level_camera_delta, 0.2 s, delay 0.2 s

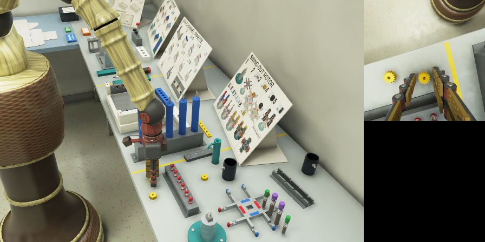R -77 865 856, -1 100 0, -13 0 99, 36. Base. Camera 886, 2 59 81, 100 -3 0

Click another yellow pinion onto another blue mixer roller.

R500500500500500500464 B500500500
